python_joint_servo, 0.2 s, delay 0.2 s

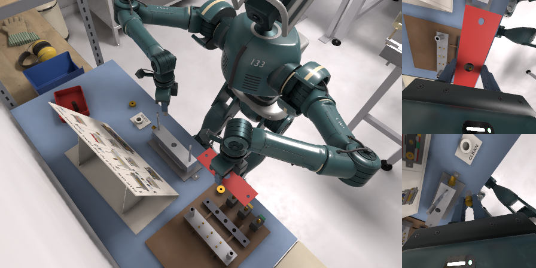R joints 100 40 -90 122 -81 91 -53, 363 -120 139, 2 0 -100, -71 -70 -1, 17. L joints 115 54 -97 108 -72 99 -35, 418 241 214, 0 1 -100, -100 -1 0, 55. Torso joints 367. Base. Camera 759 438 984, -41 -38 -83, -74 67 6
right.servo_j([1.750, 0.698, -1.575, 2.121, -1.414, 1.593, -0.922])
right.gripper.move(0.017)
left.servo_j([2.006, 0.944, -1.691, 1.885, -1.258, 1.722, -0.617])
left.gripper.move(0.055)
torso.move(0.367)
base.move(0.000, 0.000, 0.000)

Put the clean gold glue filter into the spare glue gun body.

right.servo_j([1.750, 0.383, -1.553, 1.849, -1.397, 1.604, -0.876])
right.gripper.move(0.012)
left.gripper.move(0.049)
